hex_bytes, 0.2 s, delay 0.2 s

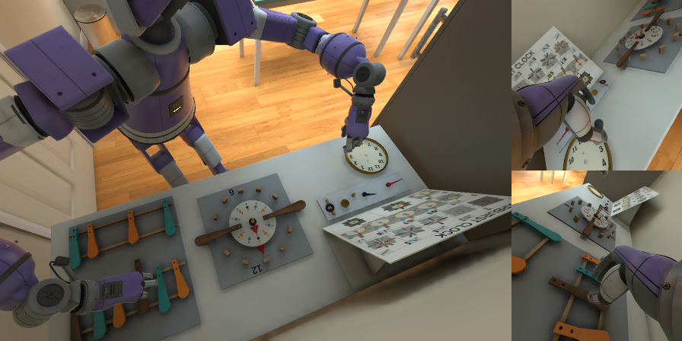R -291 730 39, 0 100 0, 97 1 25, 30, tips 15 24 125, 24 69 126, 7 70 125, -10 40 66. L 315 666 470, 0 100 0, 8 0 100, 21, tips 17 -21 107, 17 -72 108, 6 -43 74, -10 -40 66. Base. Camera 785, 3 88 48, 100 -3 0

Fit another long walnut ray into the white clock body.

8007F78018017FC7EEAF6800800800800800800800800800800800800800800800800800800C62800800800800800800800800800800800800800800800
